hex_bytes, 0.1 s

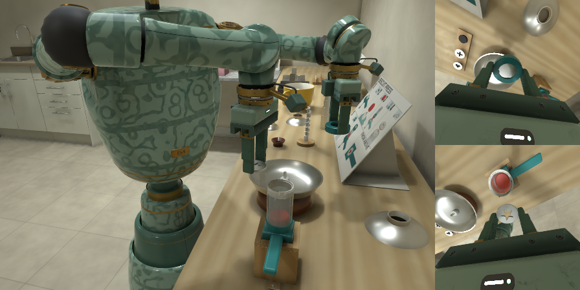R 64 275 558, -1 100 -2, -53 -2 -85, 44. L 292 272 746, 0 100 1, -3 1 -100, 58. Base. Camera 1318, -1 39 92, 100 4 0

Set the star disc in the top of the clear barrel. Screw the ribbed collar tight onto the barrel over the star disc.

838801811800800800B128008008008008008008F4800800800
